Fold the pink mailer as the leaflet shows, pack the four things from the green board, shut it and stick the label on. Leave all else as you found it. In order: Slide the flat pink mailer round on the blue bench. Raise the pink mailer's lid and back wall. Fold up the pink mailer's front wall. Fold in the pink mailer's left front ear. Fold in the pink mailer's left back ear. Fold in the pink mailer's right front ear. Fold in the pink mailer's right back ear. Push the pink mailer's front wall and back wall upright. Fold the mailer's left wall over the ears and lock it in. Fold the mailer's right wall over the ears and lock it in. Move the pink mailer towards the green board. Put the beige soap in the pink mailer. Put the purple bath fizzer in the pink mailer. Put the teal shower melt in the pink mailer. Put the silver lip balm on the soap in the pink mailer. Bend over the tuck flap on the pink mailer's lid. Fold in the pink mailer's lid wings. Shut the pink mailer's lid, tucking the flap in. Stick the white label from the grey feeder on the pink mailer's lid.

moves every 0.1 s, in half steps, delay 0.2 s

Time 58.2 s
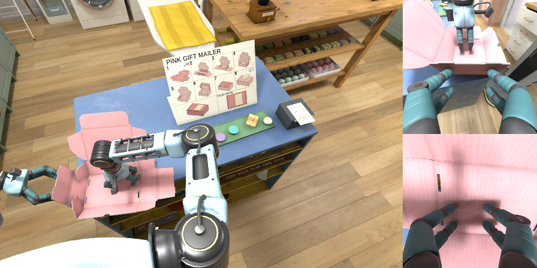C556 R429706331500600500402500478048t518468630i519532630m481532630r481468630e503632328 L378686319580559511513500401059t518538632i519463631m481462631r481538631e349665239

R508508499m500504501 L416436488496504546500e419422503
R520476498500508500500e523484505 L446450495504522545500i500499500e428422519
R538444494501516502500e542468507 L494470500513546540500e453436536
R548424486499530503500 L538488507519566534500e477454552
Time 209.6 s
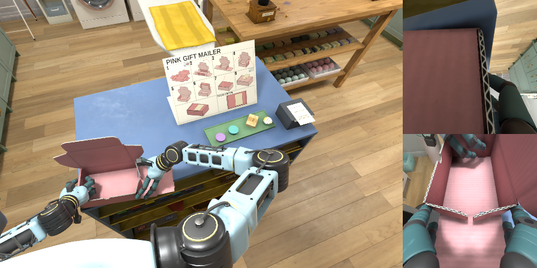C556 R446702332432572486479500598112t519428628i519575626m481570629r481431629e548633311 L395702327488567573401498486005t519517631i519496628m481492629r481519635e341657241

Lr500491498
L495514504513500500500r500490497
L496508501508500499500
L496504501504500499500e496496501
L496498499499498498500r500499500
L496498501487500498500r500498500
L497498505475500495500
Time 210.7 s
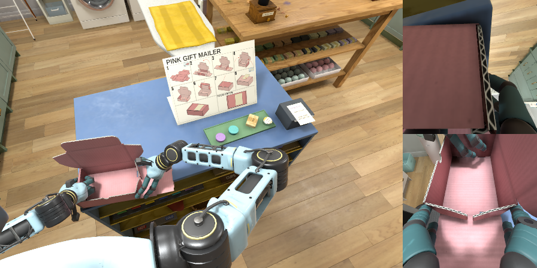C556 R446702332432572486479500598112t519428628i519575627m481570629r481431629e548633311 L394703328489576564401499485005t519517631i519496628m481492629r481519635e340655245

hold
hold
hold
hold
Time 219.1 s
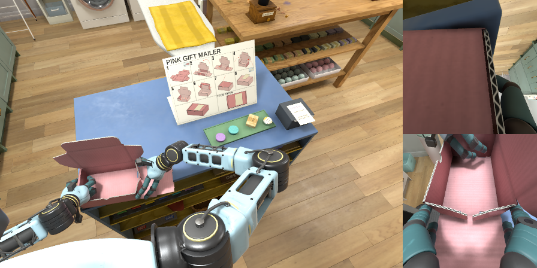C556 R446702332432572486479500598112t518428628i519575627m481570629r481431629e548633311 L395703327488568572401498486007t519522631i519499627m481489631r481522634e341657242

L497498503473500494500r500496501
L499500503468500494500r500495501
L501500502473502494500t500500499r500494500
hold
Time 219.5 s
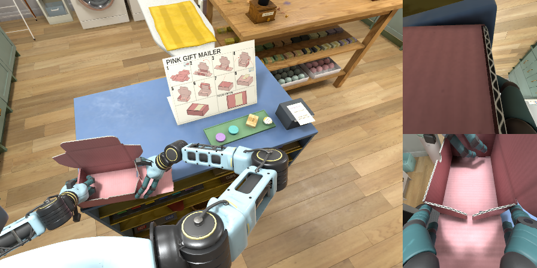C556 R446702332432572485479500598112t518428628i519574627m481570629r481431629e548633311 L394703328489573567401499486007t519522632i519499627m481489631r481522635e341656243

Rt500502501 L502500499
Lr500500499
Lr500502498
Lr500504498
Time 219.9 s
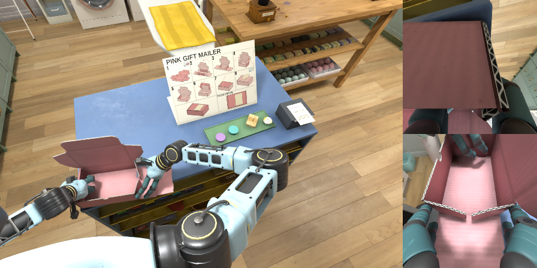C556 R446702332432572485479500598112t518428628i519573627m481570629r481431629e548633311 L394703328491581559401499486007t519522632i519499627m481489631r481521636e341655246

L499500498498500501500r500503498
L498500501489500497500t500498500r500500498
L498502501480500496500r500497500
L499504503471500495500
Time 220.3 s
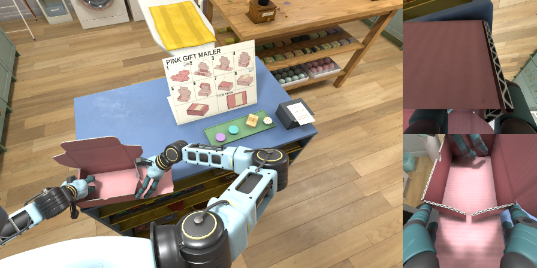C556 R446702332432572485479500598112t519428628i519573628m481570629r481431629e548633311 L395703328491581558401499486007t519523632i519500626m481489631r481525634e341656247

L501504502468500494500
L501504502475500495500
L500502500t501499500r500497501
Lr500494502
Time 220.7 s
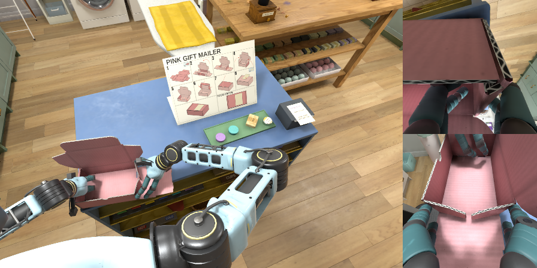C556 R446702332432572485479500598112t519428628i519573628m481570629r481431629e548633311 L394704328493589546401500486006t518522632i519500626m481489631r481523634e342655251

Lt501498500r500493501
Lt501498500r500493501
Lr500492500
Rt500502501i500497501 Lt501498499r500492498
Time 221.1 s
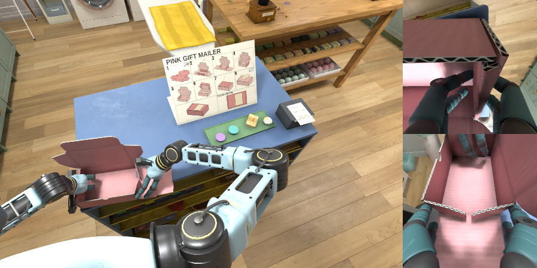C556 R446702332432572485479500598112t519428628i519573628m481570629r481431629e548633311 L394704328494590542401500486007t519522632i519499627m481489631r481522636e342655252

Rt500501500i500499500
Rt500499499i500501499m500501499r500499499
Rt500497498i500504498m500504498r500496498
Rt500495497i500505497m500506497r500494497
Rt500489492i500511492m500512492r500487492
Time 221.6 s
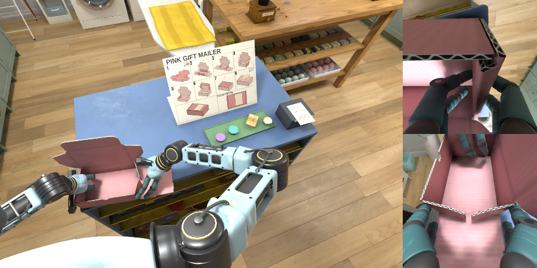C556 R446702332432572485479500598112t518425626i519575626m481570629r481430629e548633311 L394704328494590542401500486006t520521631i519499627m481489631r481521635e342655252

Rt500490493 Lt498502501r500501499
Rt500495495i500505496 Lt497502501r500503499
Rt500501500i500501499 Lt497503501r500506498
Lr500504499
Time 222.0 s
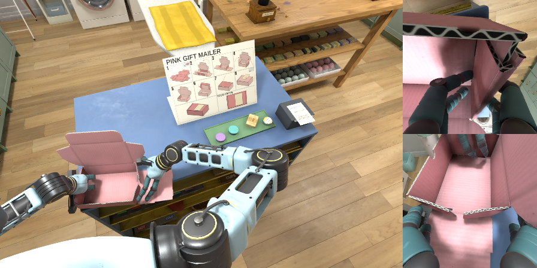C556 R446702332432572485479500598112t518416620i519583620m481581622r481419622e548633311 L394704328494591542401500486006t518522632i519500626m481489631r481521634e342655252

Lt500500501r500501500
Lt502497500i500507495r500498501
Lt504495499i500508494
R494500496500502500500 Lt505493498i500509494
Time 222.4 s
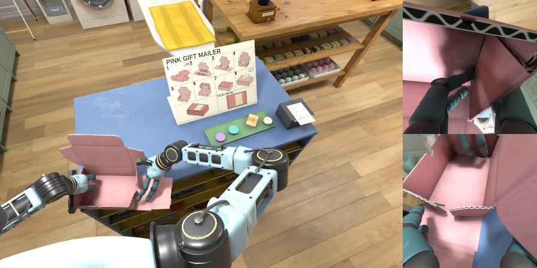C556 R446702332432572485479500598112t518419621i519583620m481582621r481417621e548633311 L394704328494591542401500486006t517524633i519502625m481489631r481524634e342655252

R487500494500506500500 Lt505492497
R482500491500508500500 L501502497499500498500t504491497
R482498491500508500500 Lt501491497
R487498492 Lt498491498r500499500
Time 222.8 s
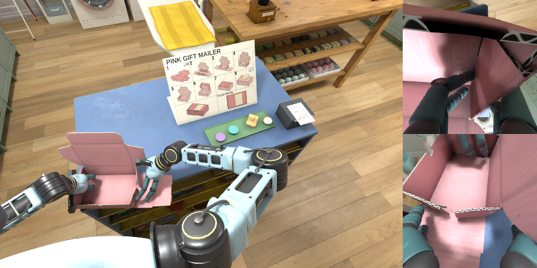C556 R445702332432572486480500598112t518419621i519583620m481582621r481417621e548633311 L394704328494590542401500486005t521522632i519502625m481489631r481522634e342655252

Lt495490498r500498500
Ri500499501 L501502497t494490498r500497500
Rt500498500 Lt493489498
Lr500496500
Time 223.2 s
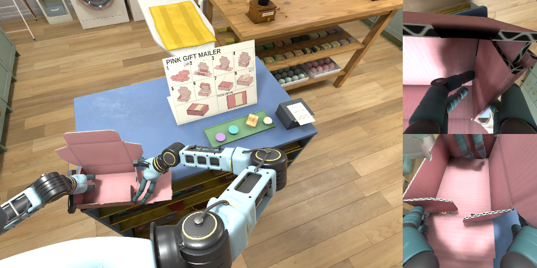C556 R443702331431572488483500599112t518418621i519583620m481582621r481417621e547633311 L394704328494591542401500486004t518522632i519502625m481489631r481522635e342655252

Rt501499500
Ri500498501m500498501
Rt500506503i500489506m500488506r500509505
Rt500515507i500475511m500474511r500524511
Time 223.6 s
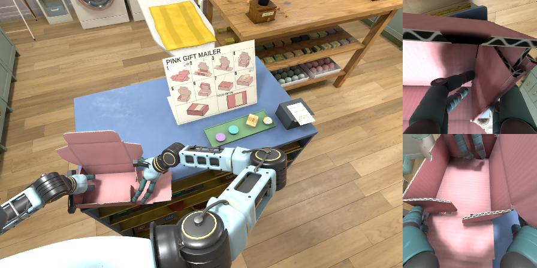C556 R443702331431571489483500599112t518417621i519583620m481582621r481417621e547633311 L394704328494591541401500486004t514522632i519502625m481489631r481521635e342655252

Rt500526510i500459513m500458512r500540513
Rt500531510i500455509m500455508r500544509
R496500499t501524507i500468505m500470504r500530504
Rt501523508i500474505m500484503r500515503
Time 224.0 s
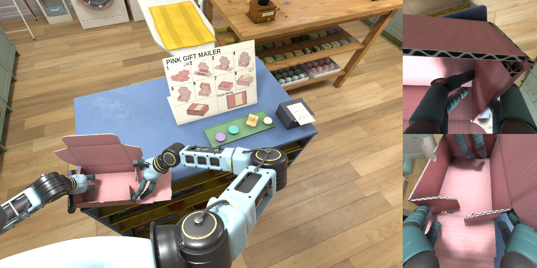C556 R444702331431571488483500599112t518427626i519560631m481554632r481443632e547633311 L394704328494591542401500486004t514522632i519502625m481489631r481521635e342655252

R496500499500502500500t502518508i500484505m500506502r500494501 Lt507499499r500500499
Rt502514507i500491504m500514501r500486499 Lt508499498
Rt502511506i500495503r500487499 Lt507497497r500500498
R496502499t502509504i500497501m500517498r500488498 Lt506493496
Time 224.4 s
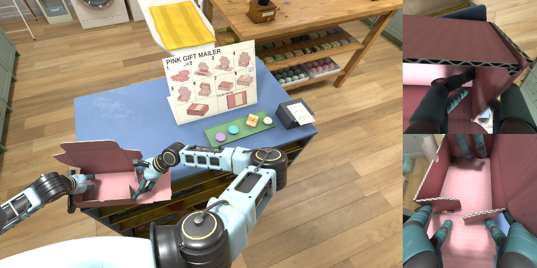C556 R444702331431572488483500598112t517428627i519560632m481538636r481457635e547633311 L394704328494591542401500486005t517524632i519503624m481489631r481523635e342655252

Rt502507503i500499500m500514497r500491498 Lt504489496r500494497
Rt501507503i500501500m500510498r500492498 Lt503486497r500491498
Rt501506503i500502500m500508498r500493498
Ri500502499m500506498r500494498
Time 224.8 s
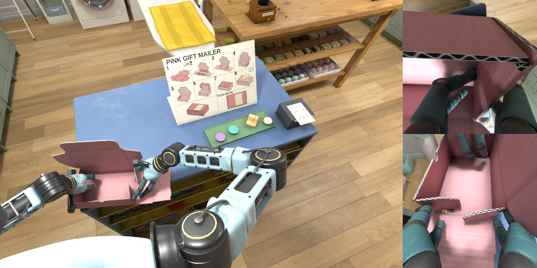C556 R443702331431571487482500598112t517428628i519562632m481557634r481441633e547633311 L394704328494591542401499486005t523525630i519504624m481489631r481524633e342655252

Rt501505502i500502499 Lr500497501
Rm500503499r500497499 Lr500495502
Rm500502499r500497499 Lr500493501
Ri500501500 Lr500492501
